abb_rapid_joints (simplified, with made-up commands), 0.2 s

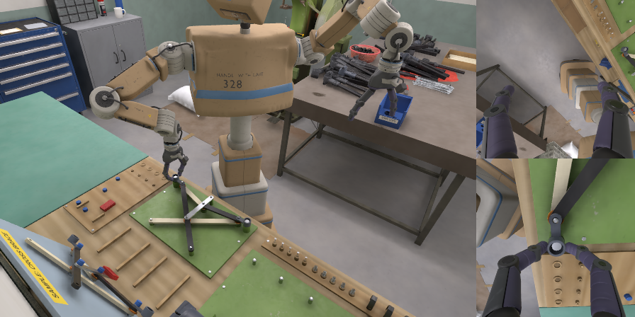R joints 64 59 -112 137 -67 -42 -142, 163 -321 60, 1 0 -100, 56 -83 1, 24, tips 0 -19 146, 0 21 146. L joints 142 14 -146 70 -75 58 -142, 446 308 445, 0 0 -100, 0 -100 0, 126, tips 0 75 146, 0 -74 147. Torso joints 607. Base. Camera 1147 -311 900, -76 20 -61, 24 97 3
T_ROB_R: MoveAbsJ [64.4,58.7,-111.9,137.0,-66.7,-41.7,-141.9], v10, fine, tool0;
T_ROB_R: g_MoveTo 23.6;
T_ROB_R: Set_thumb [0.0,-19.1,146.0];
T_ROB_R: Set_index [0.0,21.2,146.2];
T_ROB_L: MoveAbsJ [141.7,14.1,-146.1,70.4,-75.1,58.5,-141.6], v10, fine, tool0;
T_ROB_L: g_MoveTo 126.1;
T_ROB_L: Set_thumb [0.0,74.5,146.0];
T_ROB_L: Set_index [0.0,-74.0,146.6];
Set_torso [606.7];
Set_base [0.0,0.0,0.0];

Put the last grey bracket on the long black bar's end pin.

T_ROB_R: MoveAbsJ [64.4,58.8,-111.9,137.0,-66.6,-41.8,-141.9], v10, fine, tool0;
T_ROB_R: g_MoveTo 27.8;
T_ROB_R: Set_thumb [0.0,-21.6,145.9];
T_ROB_R: Set_index [0.0,24.3,146.3];
